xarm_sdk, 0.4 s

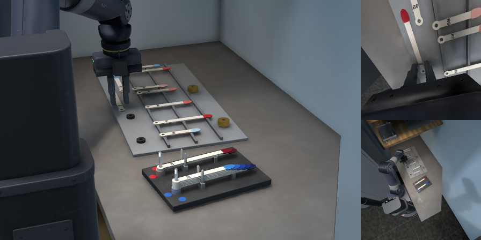R 384 -243 810, 0 -1 -100, -3 -100 1, 21. Base. Camera -954 25 1402, 86 -27 -43, -31 -95 -1
arm.set_servo_cartesian([384.3, -243.5, 809.8, 179.6, -0.2, -1.6])
arm.set_gripper_position(162)
base.move(0.0, 0.0, 0.0)

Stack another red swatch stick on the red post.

arm.set_servo_cartesian([384.9, -243.5, 805.2, 179.6, -0.2, -1.6])
base.move(0.1, 0.0, 0.0)
